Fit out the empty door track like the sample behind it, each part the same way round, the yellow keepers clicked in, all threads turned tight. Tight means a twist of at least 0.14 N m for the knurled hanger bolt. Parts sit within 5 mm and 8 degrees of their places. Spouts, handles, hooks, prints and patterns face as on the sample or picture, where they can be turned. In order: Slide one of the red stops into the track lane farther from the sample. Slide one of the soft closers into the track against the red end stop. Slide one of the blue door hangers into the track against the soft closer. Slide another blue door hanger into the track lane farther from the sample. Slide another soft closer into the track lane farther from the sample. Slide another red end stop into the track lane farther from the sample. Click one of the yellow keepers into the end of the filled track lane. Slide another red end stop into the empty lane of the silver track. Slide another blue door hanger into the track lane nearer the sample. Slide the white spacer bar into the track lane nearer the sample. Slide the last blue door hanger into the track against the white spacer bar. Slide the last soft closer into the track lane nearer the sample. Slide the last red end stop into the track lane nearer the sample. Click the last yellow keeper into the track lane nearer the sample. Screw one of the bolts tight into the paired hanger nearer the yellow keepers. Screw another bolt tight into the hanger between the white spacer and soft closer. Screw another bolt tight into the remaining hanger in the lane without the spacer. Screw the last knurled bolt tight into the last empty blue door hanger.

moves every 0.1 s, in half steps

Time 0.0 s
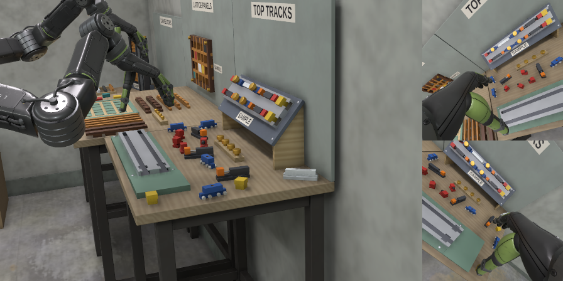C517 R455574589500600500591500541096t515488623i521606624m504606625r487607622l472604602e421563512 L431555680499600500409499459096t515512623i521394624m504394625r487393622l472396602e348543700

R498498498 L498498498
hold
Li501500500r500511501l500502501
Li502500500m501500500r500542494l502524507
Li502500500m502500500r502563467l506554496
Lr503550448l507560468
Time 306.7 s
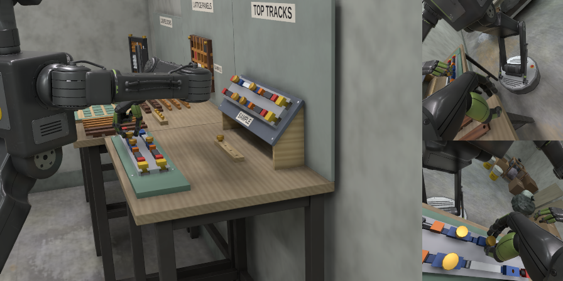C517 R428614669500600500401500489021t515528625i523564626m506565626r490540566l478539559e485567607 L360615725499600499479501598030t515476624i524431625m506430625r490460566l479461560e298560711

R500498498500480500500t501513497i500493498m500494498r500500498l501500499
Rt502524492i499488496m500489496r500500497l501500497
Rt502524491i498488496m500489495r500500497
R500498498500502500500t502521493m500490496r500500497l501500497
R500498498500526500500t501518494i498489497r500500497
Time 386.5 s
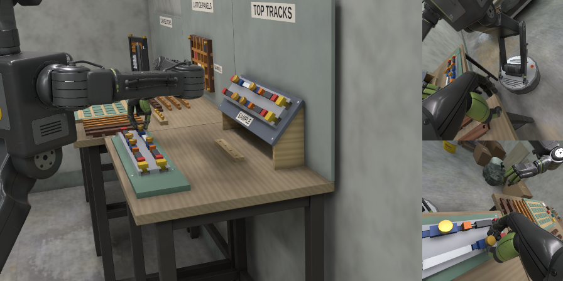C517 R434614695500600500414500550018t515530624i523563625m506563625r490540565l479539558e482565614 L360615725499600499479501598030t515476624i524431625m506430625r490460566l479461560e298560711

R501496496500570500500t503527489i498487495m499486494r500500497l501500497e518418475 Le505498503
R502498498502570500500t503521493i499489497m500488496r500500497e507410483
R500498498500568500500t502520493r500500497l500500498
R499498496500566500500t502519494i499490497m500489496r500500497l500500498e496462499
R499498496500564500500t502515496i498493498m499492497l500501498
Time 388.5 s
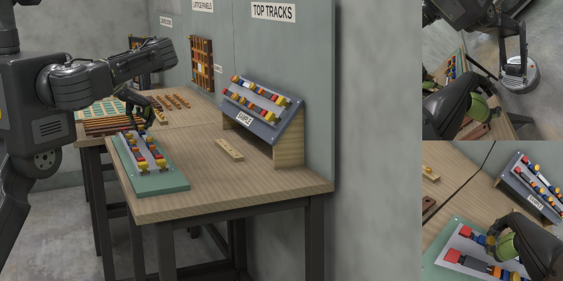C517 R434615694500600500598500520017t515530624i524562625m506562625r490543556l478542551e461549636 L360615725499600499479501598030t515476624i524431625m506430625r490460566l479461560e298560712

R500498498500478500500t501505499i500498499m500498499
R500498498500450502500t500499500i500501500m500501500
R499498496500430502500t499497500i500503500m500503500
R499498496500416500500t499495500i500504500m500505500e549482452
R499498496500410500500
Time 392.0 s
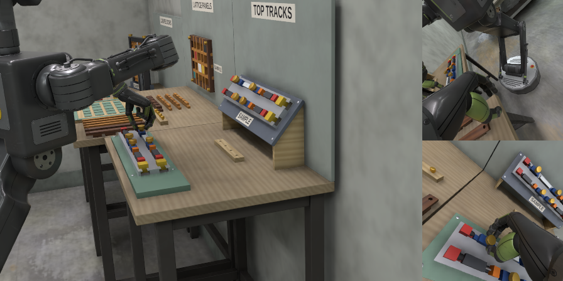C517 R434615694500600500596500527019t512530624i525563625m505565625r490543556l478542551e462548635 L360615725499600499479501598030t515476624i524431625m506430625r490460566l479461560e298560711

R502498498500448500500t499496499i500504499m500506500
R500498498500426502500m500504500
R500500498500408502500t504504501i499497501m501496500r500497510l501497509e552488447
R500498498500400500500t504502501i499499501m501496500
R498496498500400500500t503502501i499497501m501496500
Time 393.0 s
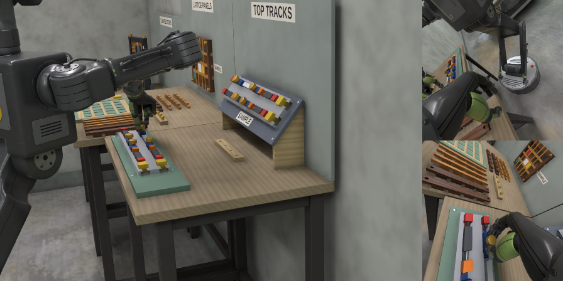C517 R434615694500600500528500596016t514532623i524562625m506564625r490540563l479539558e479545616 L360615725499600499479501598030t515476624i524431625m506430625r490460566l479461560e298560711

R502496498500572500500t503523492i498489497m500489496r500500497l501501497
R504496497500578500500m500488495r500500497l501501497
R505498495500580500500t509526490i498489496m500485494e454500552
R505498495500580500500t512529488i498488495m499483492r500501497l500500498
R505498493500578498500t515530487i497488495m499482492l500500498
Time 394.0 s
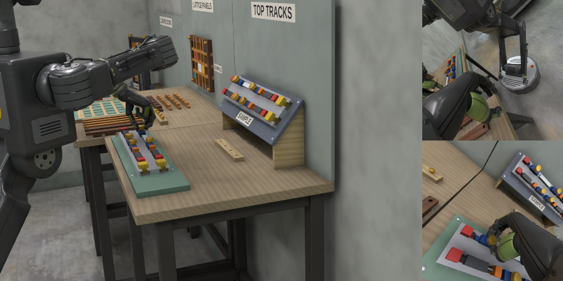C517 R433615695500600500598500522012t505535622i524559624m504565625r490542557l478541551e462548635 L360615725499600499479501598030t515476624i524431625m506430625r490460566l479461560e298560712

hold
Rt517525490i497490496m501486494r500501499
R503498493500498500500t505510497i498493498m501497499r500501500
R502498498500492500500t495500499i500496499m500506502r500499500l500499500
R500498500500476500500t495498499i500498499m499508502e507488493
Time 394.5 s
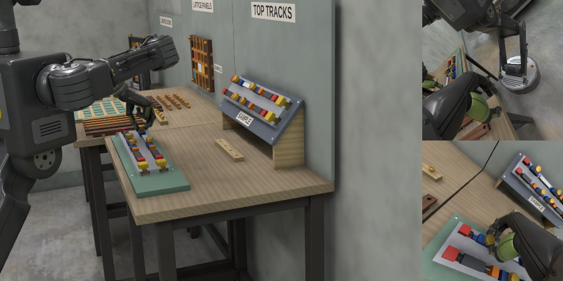C517 R434615694500600500596500526016t507532623i525563625m505563624r490542556l478541551e462548635 L360615725499600499479501598030t515476624i524431625m506430625r490460566l479461560e298560711

R500498500500460500500t496496499i500501499m499509501
R500498498500442500500t503492501i499505500m500506501r500500503l500500503
R498498498500428502500t510497502i498503501m502497501r500499510l501498509
R498498498500422502500t509498502i499503501m502491501e547492452
R498498498500420500500t506512498i499496499m501496498r500500505l501499504
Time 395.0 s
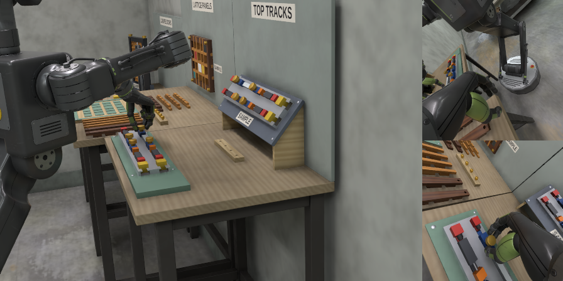C517 R434615694500600499563500578024t514527624i524567625m506564626r490540565l478539559e472545626 L360615725499600499479501598030t515476624i524431625m506430625r490460566l479461560e298560712

R498498498500428500500t502504500i500497500m501496499r500500502l500500501e537496455
R500498500500444502500t501499501i500496501m501499500
R500496500502482502500t500506499i500497500m500495499r499500500
R500498498502522500500t501521493i499492497m499491496r500500497l501501498
R499498496500548500500t503533485i498487494m499486493
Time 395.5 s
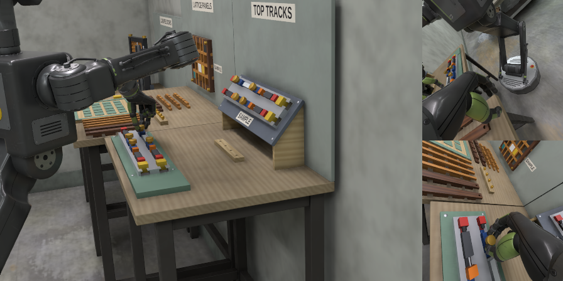C517 R434615695500600500547500588017t514531624i524563625m506563625r490540564l479539558e477545620 L360615725499600499479501598030t515476624i524431625m506430625r490460566l479461560e298560712

R501498496500558500500t504532486i498487495m499485493r500500497l501501497e468498538
R503498495500562500500t505531486i497485495m499482492r500500497
R503496495500564500500t508530487i497485495m500480491r500500497l500500498
R505496495500564500500t511530487m500480491r500500497l500500498
R503498493500562498500t514530487i498487495r500500497l500500498e461508537
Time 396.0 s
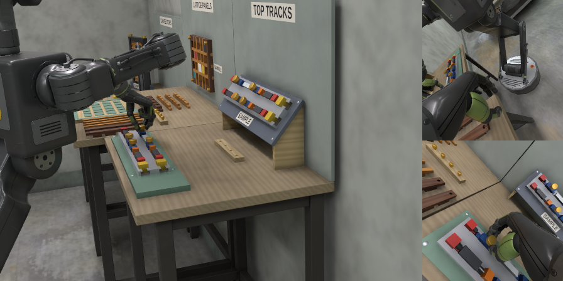C517 R434615694500600500588500547014t506533622i524560624m506564625r490540560l479540555e468546630 L360615725499600499479501598030t515476624i524431625m506430625r490460566l479461560e298560711

R503498493500556498500
R503496491498546500500t518529487i497489496r500501497l500501498
R501496494498528500500t519528488i496490496m500483492l500501498
R499498496500510500500t518526490m500486494
Rt515523490i496484494m501496498r500501499l500501499
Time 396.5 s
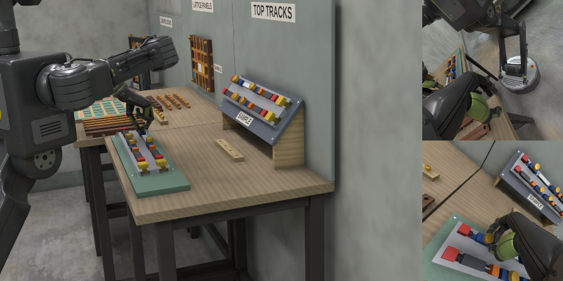C517 R434615693500600500598500521007t512536622i525566625m505551620r490541557l478541552e462548635 L361615725499600499479501598030t515476624i524431625m506430625r490460566l479461560e298560712

R500496502t512520492m501504502l500501499
Rt510515494i497489496
R501496504500496500500t504506498i499496499m499500500
R501496504500492500500t500499500i500501500r500499500l500499501
R501494504502490500500t500497500i500502500m500501500
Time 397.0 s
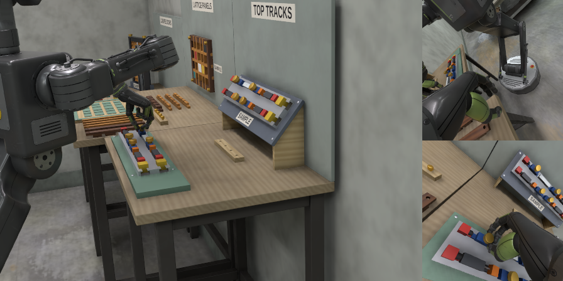C517 R434615693500600499597500524010t511534623i525568626m505551621r490541557l478541552e462548635 L360615725499600499479501598030t515476624i524431625m506430625r490460566l479461560e298560712

R501490506502488500500t500496500i500504500m500504500
R499490506t502490501i499508500m501515503r500500503l500500502
Rt503490501i499505500m501520504r500499504l501498503
Rt503493501i499499500m502521504r500500507l501499505
Rm501508502
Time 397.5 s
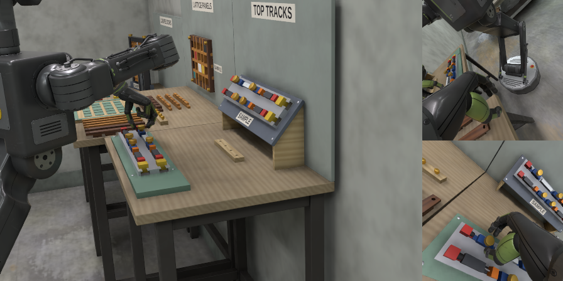C517 R434614694500600500596500528034t514524624i524573626m506571624r491540561l479539555e462548635 L360615725499600499479501598030t515476624i524431625m506430625r490460566l479461560e298560712

R501496496t501494501i500502500m500505501l500500503
R501480496t500485501i500514500m500511500r499500502e501484496
R497462496l500500502e497474496
R485440492t500491500r500500502e493466497
R470420489r500500501e486458500
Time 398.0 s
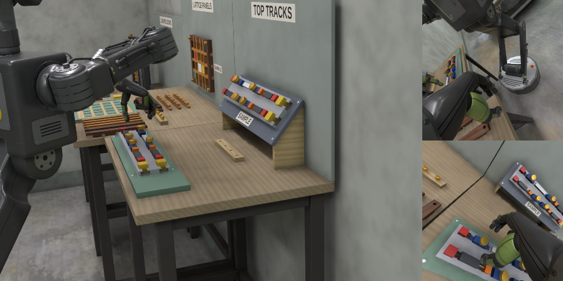C517 R433606694500600500596500528060t514509625i524585626m506585625r490540565l478539559e462542634 L360615725499600499479501598030t515476624i524431625m506430625r490460566l479461560e298560712

R457412485e474442502
R450418482e464430500
R459438486e465438498
R476462490e475456496
R493482495e487476496
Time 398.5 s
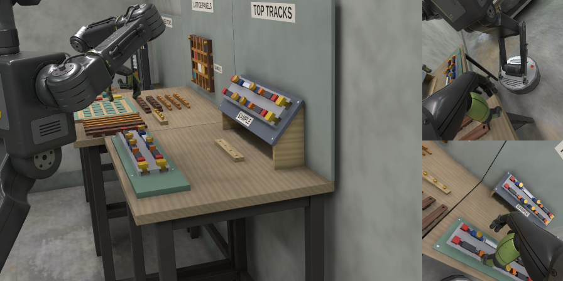C517 R422588691501600500596499528062t515509625i524585626m506585625r490540566l478540559e454527633 L360615725499600499479501598030t515476624i524431625m506430625r490460566l479461560e298560712

Re494492499
hold
R499498496
hold
hold
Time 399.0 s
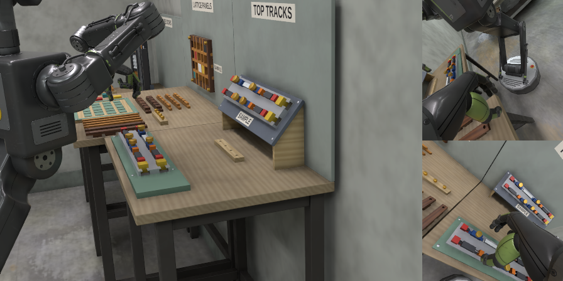C517 R422588691500600500596500528062t515509625i524585626m506585625r490540566l478540559e454525633 L360615725499600499479501598030t515476624i524431625m506430625r490460566l479461560e298560712

hold
hold
hold
hold
hold
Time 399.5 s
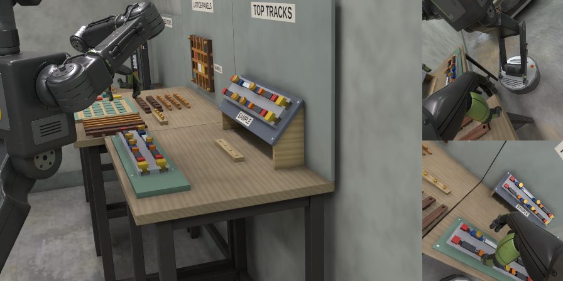C517 R422588691500600500596500528062t515509625i524585626m506585625r490540566l478540559e454525633 L360615725499600499479501598030t515476624i524431625m506430625r490460566l479461560e298560712

hold
hold
hold
hold
hold
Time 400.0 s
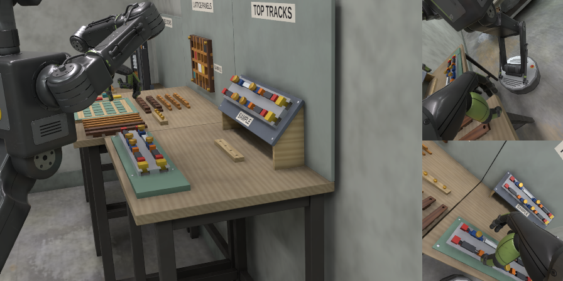C517 R422588691500600500596500528062t515509625i524585626m506585625r490540566l478540559e454525633 L360615725499600499479501598030t515476624i524431625m506430625r490460566l479461560e298560712

done
